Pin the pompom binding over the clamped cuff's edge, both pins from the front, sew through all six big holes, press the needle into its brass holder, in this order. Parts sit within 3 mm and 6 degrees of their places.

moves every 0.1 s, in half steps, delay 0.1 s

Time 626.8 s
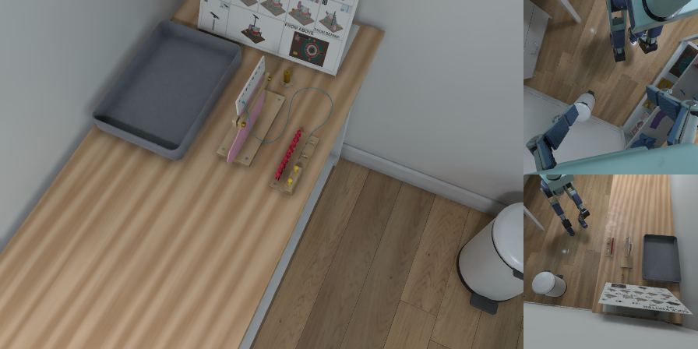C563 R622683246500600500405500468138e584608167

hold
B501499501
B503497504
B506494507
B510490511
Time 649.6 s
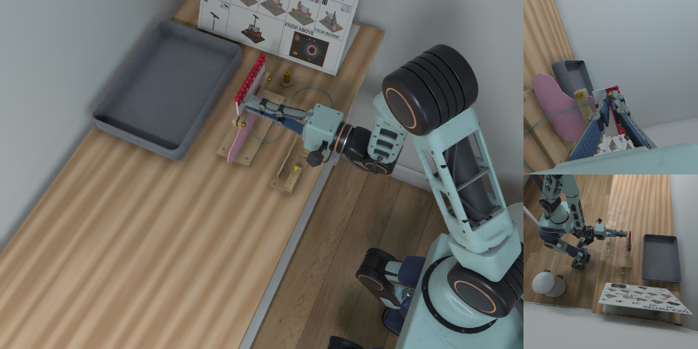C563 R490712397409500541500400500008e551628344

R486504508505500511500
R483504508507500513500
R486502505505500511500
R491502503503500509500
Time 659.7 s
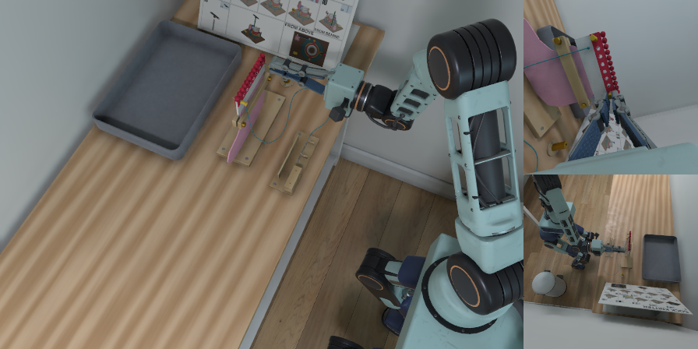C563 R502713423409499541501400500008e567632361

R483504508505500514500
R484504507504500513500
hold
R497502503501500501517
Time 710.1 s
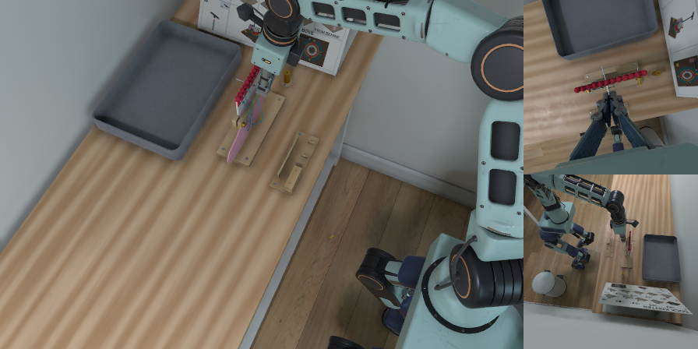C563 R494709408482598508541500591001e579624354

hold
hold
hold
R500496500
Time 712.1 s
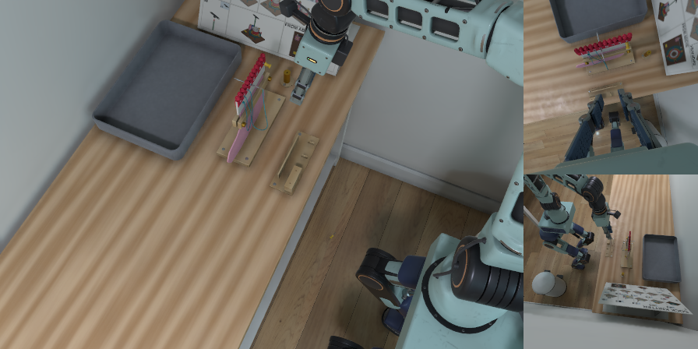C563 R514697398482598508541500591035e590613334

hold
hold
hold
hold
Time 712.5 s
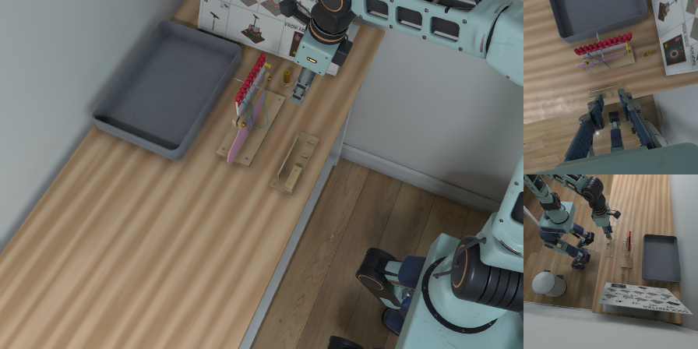C563 R514697398482598508541500591035e590613334

hold
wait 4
R503498503501500501500
R506496503503498500500
R507494504503496500500
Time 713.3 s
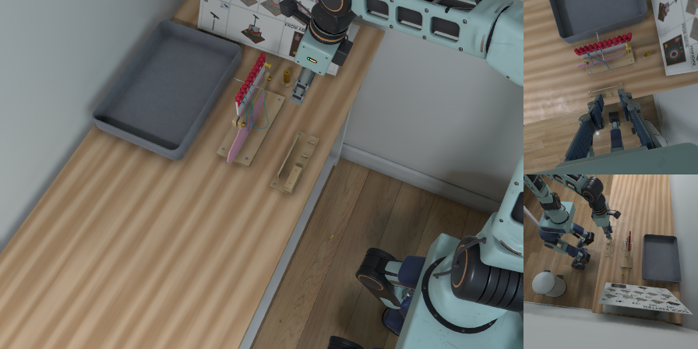C563 R514697398482598508541500591035e590612333

R508492506504496502500
R510490507504494502500
R512488507506494500500
R512488510506494500500
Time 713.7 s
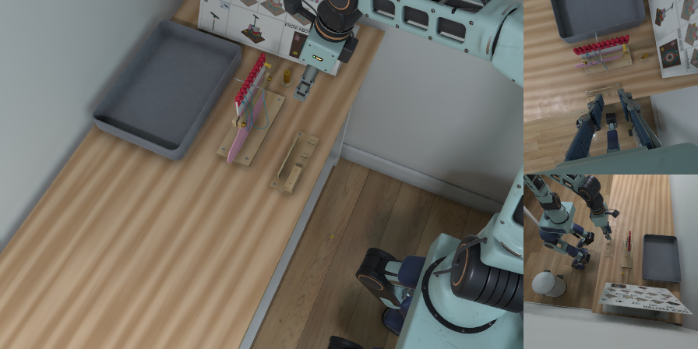C563 R516695399481598511537497593035e591612330

R515486510507492502500e512498489
R517484512507490502500e515498486
R519484512508490500500e510496485
R519484512510488499500e508494482
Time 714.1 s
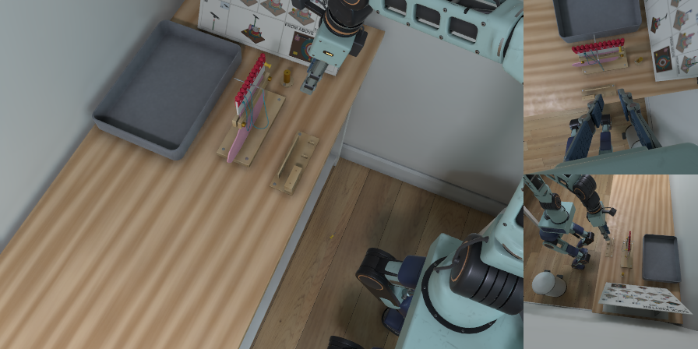C563 R520692402479597515532492595035e593611327

R524484513510488499500e506494480
R525484515511488498500e506496478
R524484513513488496500e504496477
R525486515511486495500
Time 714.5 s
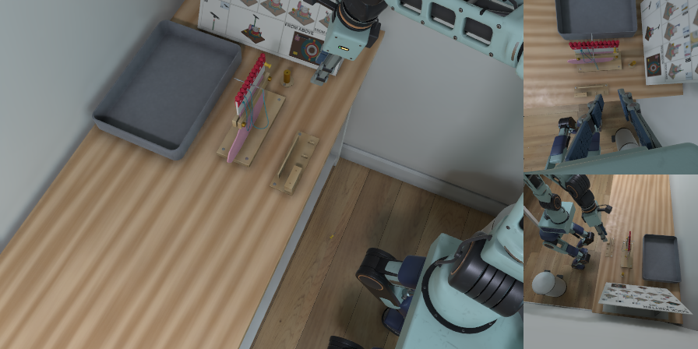C563 R525689405479596521523484596035e595610322

R526488514511484495500
R528490515512484492500e497496476
R529490514513484491500e498496480
R532492517513484491500
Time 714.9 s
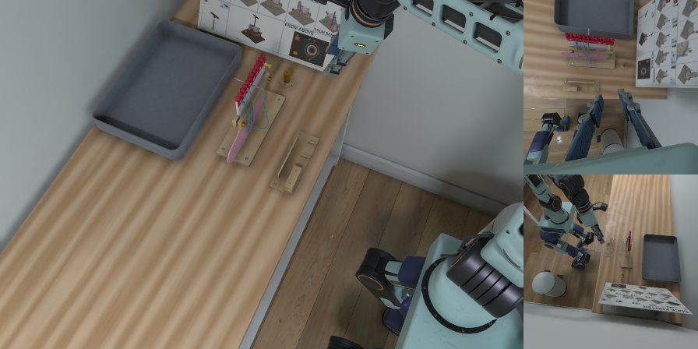C563 R530686408481594527510474596035e594609317

R531496515512484489500
R531502515510482488500e488498484
R532504517509482486500e483498485
R533508515509484483500e479498487
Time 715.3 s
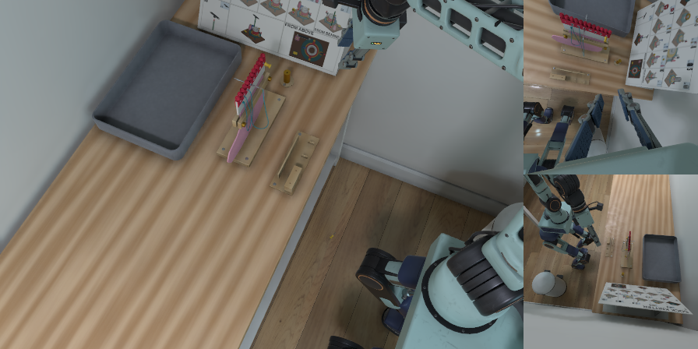C563 R538686411485593533495466594035e591608313

R533512515508482482500e476500489
R538516517505482482500e473500492
R536520515503482483500e473502495
R541526517502482482500e473502501
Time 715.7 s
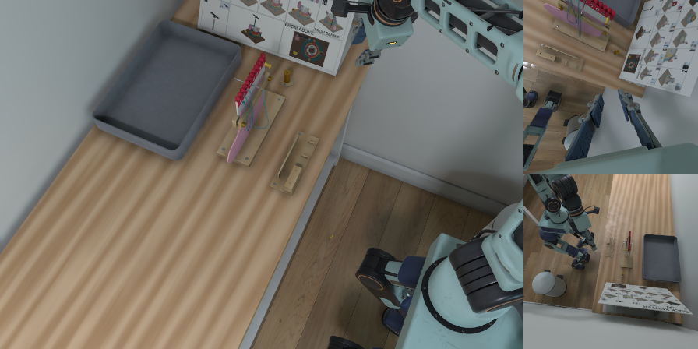C563 R545689415493593536477464590035e585608311

R539530515502480482500e474502505
R542534515501480480500e476502509
R542538513498480480500e475504515
R546540514495482483500e478504521
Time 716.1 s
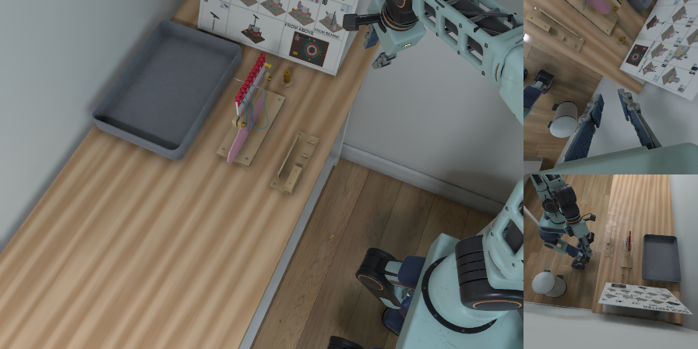C563 R554696418501594535459468585035e580609313

R546544511493482484500e481506523
R546546509493482484500e485506525
R545548507492482486500e488506528
R547550506491482487500e491506531
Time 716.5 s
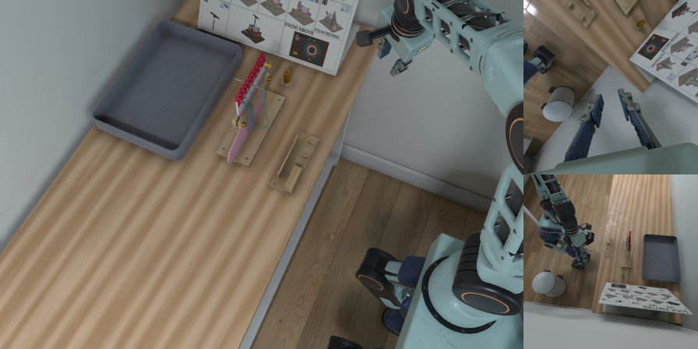C563 R564706420508595531444479580035e576610319

R548552502489482488500e492508532
R548552499489482491500e498508532
R547550497488484493500e502508534
R547552494488484493500e506510536
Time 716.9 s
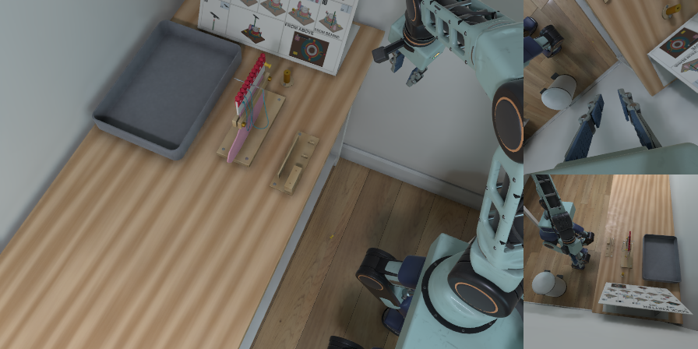C563 R575718421511597524432490573035e575612326

R543552493487484495500e510508534
R540550490489484497500e512508533
R540548490489484500500e515508533
R536544488489486500500e517508530
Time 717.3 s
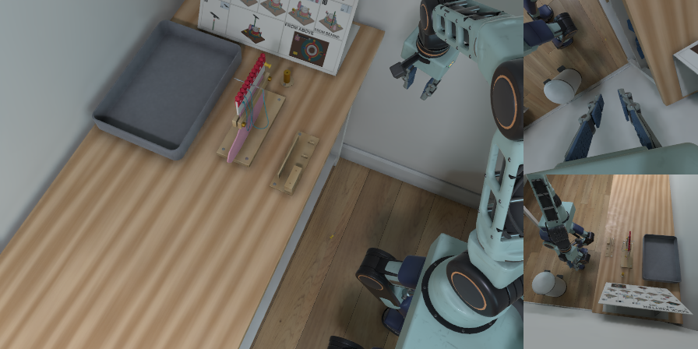C563 R584729419512598516423499564035e578614334

R536544486490486501500e520508530
R532542484490486501500e520508528
R527538485491488503500e523510525
R526536487493488504500e525510523
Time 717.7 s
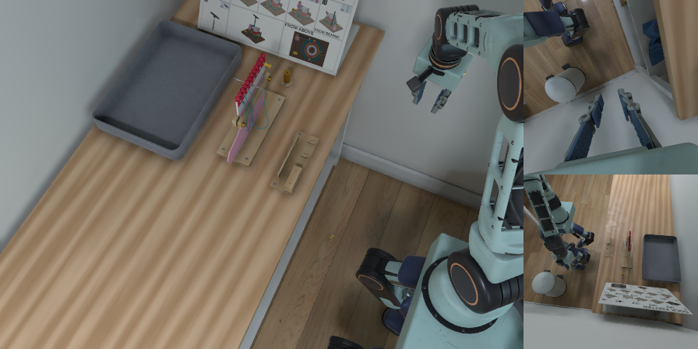C563 R591738416510599509417503556035e583616340

R523532487493490504500e522508521
R520528486493490504500e523508519
R517526486494492505500e524506516
R517524486494492505500e522506515
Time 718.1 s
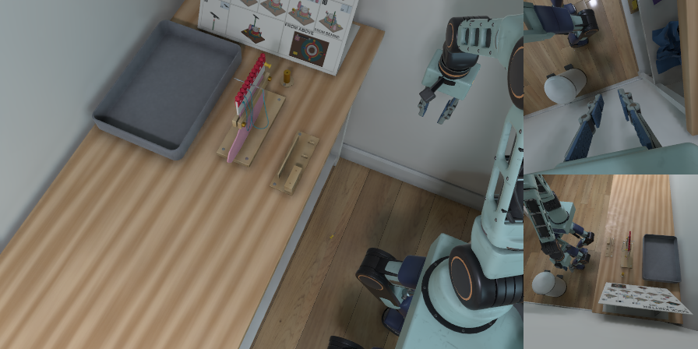C563 R596745413506600504413503549035e588617344

R513520488496492504500e519506512
R510518490497494503500e520506509
R509514492498496504500
R507512493498496504500
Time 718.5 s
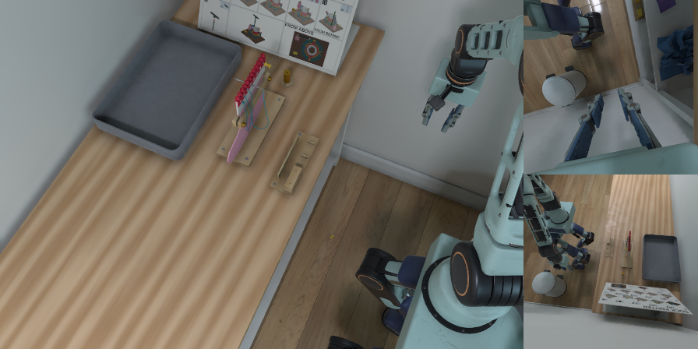C563 R599750410503600501410502544035e592618346

R506510495497496503500
R504508496499496501500
R503504497499498501500
R503502497
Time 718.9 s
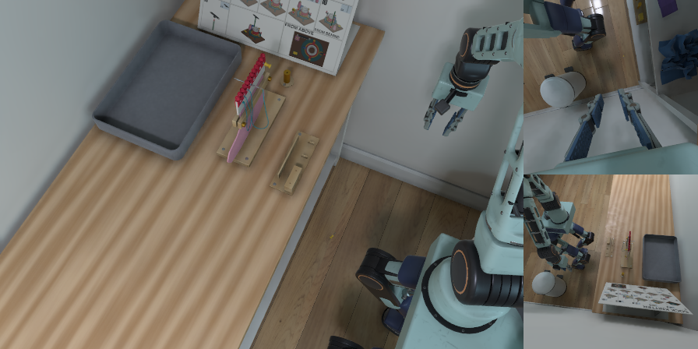C563 R600752409500600500409500542035e593619347

hold
hold
hold
R500502500
R500508500e504508499
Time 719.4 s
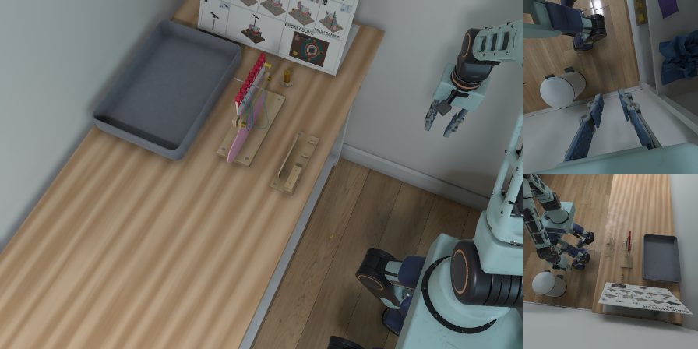C563 R600752409500600500409500542035e593619348

R500518500e506518497
R500528500e503528497
R500536500e500536497
R500544500e500542500
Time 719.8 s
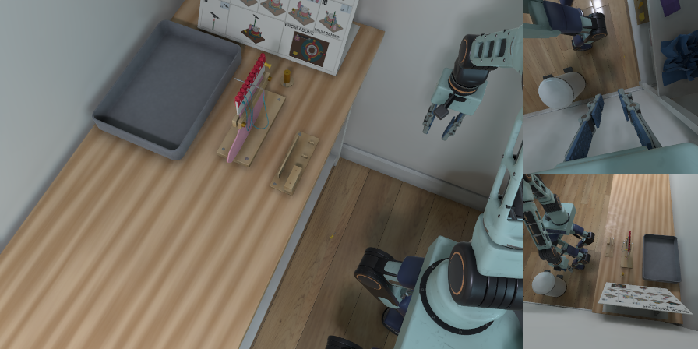C563 R600758409500600500409500542035e594625348

R500552500e500546506
R500554500e500546506
R500548500e500544503
R500542500e500542500
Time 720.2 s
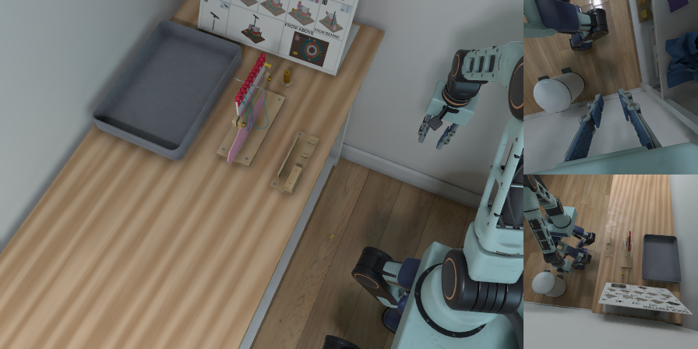C563 R600769409500600500409500542035e594635349

R500538500e500540497
R500540500e500540497
R500542500e500542500
R500544500e500542500
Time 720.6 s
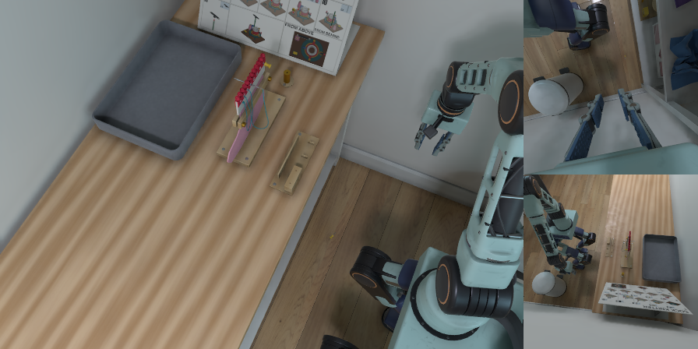C563 R600778409500600500409500542035e594644349

R500540500e499540499
R500540500e500540500
R500540500e500540500
R500538500e500538497
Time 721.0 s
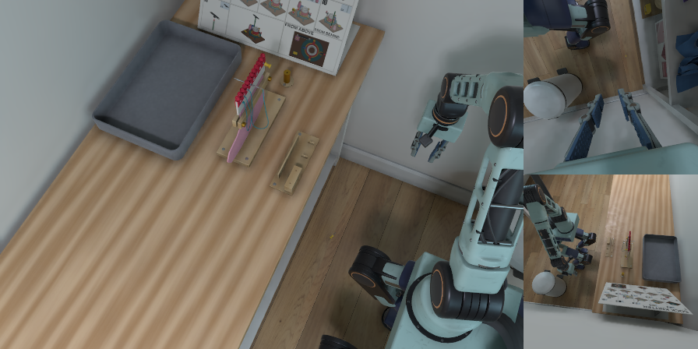C563 R600787409500600500409500542035e594653349

R500540500e500540497
R500542500e500542500
R500540500e500540500
R500538500e499538499
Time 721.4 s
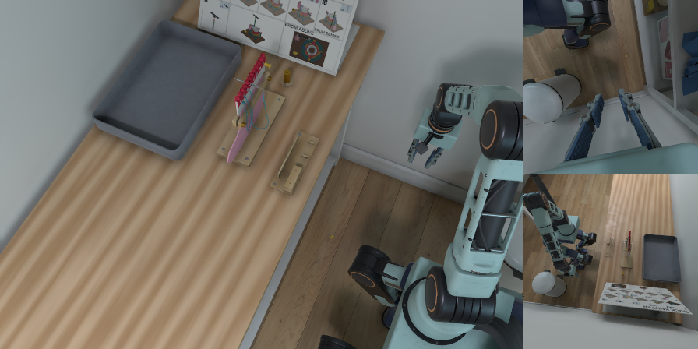C563 R600796409500600500409500542035e594662349

R500540500e500540500
R500542500e500540500
R500542500e500540500
R500538500e500538497
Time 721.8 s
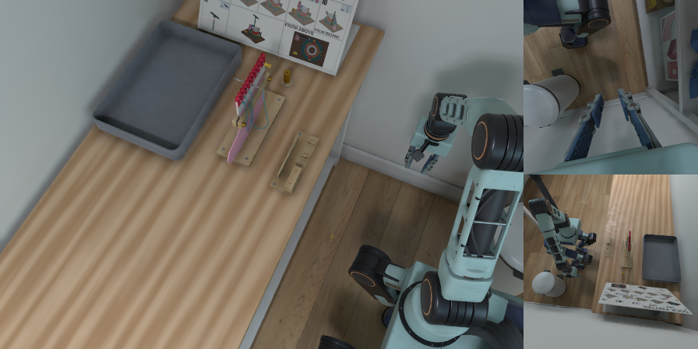C563 R600805409500600500409500542035e594671349

R500538500e500540497
R500534500e500538494
R499524501e500532492
R500516500e500520494
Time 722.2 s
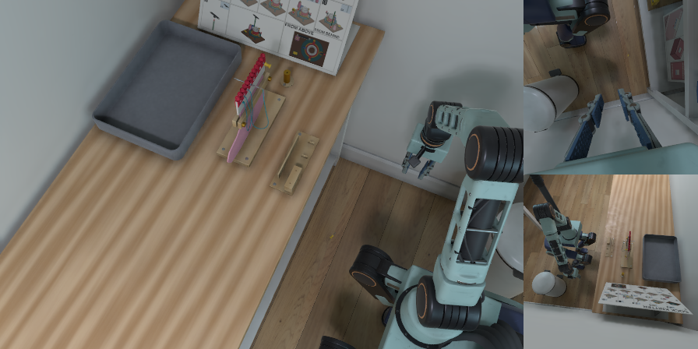C563 R600812409500600500409500542035e594679347

Re499508499
hold
hold
R499502501500498500500
R497506503500496500500
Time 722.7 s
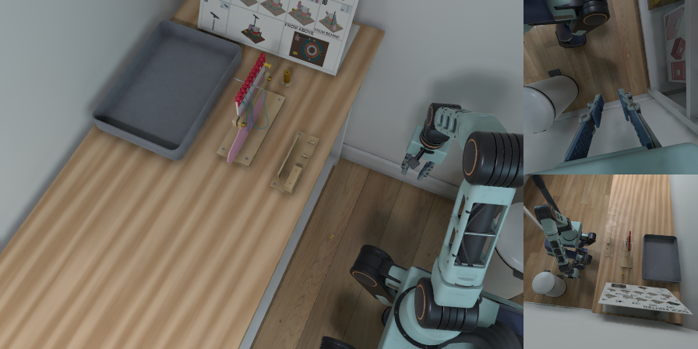C563 R600813409500600500409500542035e594680347

R493514507500490500500
R485524514499482501500
R480532519500476503500
R475540523500470503500e492524538
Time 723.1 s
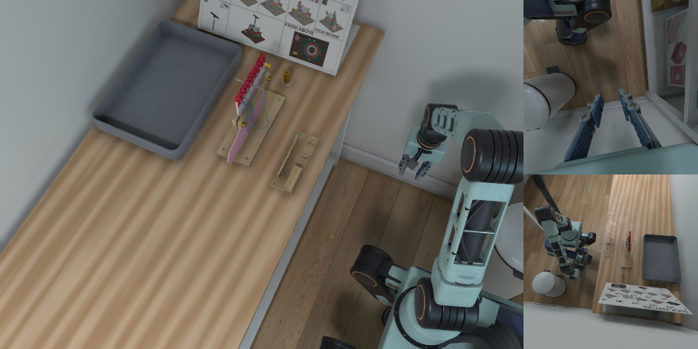C563 R598817411500600499405500532035e594683352

R468552524500462503500e484532548
R461562526500456503500e486540555
R458570526500452503500e487546556
R448580524498446504500e483556560
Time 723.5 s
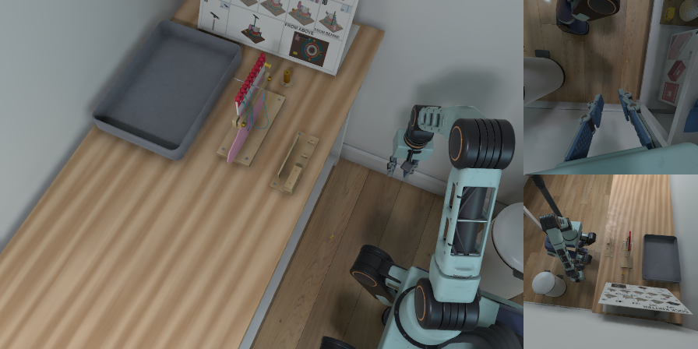C563 R591828417498600498400498503035e591692364

R444590522500440506500e481564562
R439598516501438507500e477570560
R433606511501436507500e474578560
R429614503503432509500e471586557
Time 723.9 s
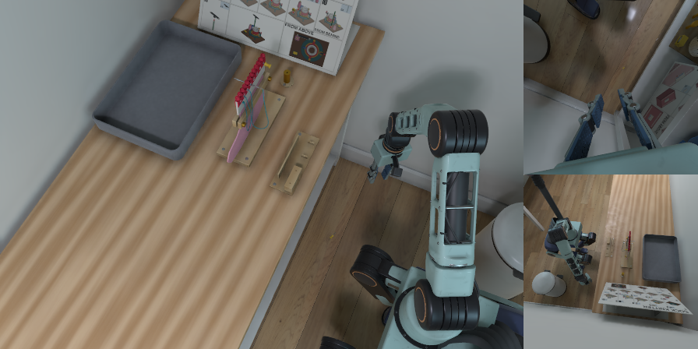C563 R578849421495600495409493459035e586708377

R432620495503430509500e469592551
R431622485503430509500e466596546
R434622480504430510500e465600539
R448624480507430507500e465602530
